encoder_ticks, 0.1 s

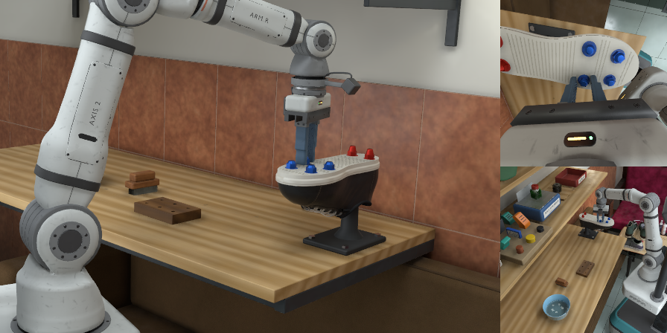R joints 3 10 96 0 74 -124, 531 -27 189, 0 0 -100, -86 -50 0, 26. Torso joints 321. Base. Camera -330 -1206 478, 52 83 -21, 85 -52 4
2086,2161,3142,2048,2890,641,26,321,0,0,2048

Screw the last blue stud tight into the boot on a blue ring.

2086,2161,3141,2048,2890,545,0,321,0,0,2048
